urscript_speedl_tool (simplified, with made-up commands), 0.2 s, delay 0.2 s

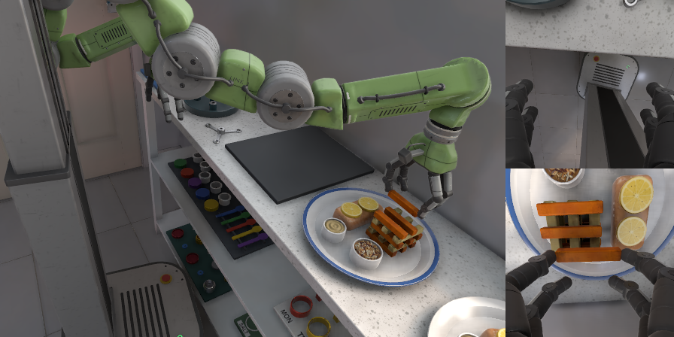R 378 462 589, -1 100 0, -49 -1 87, 73, tips 19 -46 147, 18 43 147, -18 31 146, -18 -31 146. L -221 495 981, 0 100 0, 56 0 -83, 126, tips 18 74 147, 18 -74 147, -18 -74 147, -18 74 147. Base. Camera 565, 5 58 81, 100 -9 0

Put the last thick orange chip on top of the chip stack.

right: speedl(in_tool([-0.003, -0.009, 0.032, 0.00, 0.00, 0.00]), a=5)
right: rq_move(138)
right: set_thumb([0.000, 0.000, 0.000])
right: set_index([0.000, 0.000, 0.000])
right: set_middle([0.000, 0.000, 0.000])
right: set_ring([0.000, 0.000, 0.000])
left: speedl(in_tool([0.000, 0.000, 0.000, 0.00, 0.00, 0.00]), a=5)
left: rq_move(0)
left: set_thumb([0.000, 0.000, 0.000])
left: set_index([0.000, 0.000, 0.000])
left: set_middle([0.000, 0.000, 0.000])
left: set_ring([0.000, 0.000, 0.000])
set_base([0.000, 0.000, 0.00])
